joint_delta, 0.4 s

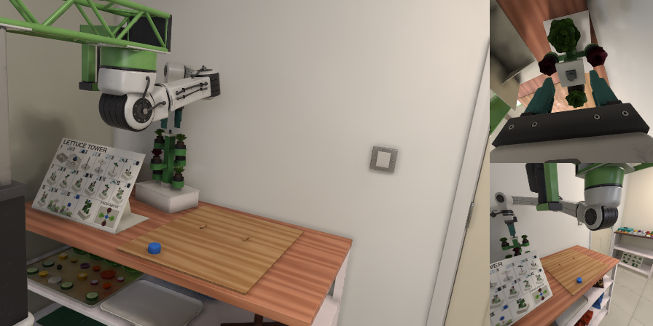R joints 8 102 -92 58 -79 94 -26, 883 257 349, 0 0 -100, 97 -24 0, 62. Torso joints 527. Base. Camera -458 -707 570, 89 40 -21, 43 -90 10

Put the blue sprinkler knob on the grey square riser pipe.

R500502500500501501499500 T540 B500500500
